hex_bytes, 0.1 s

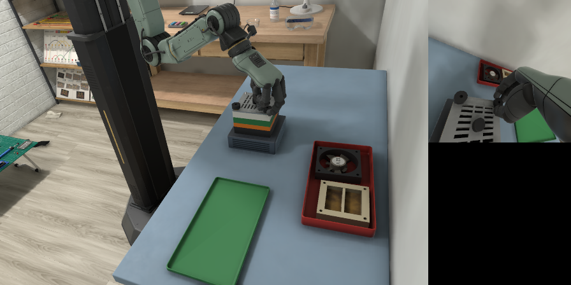R 94 474 782, 1 100 1, 69 0 -72, 14, tips 14 40 148, 31 73 149, 8 74 150, -13 48 73. Camera 623, -7 60 80, 99 12 0

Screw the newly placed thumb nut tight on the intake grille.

8008008008018059B4FFF8047E980880080080080580D8098008077F3
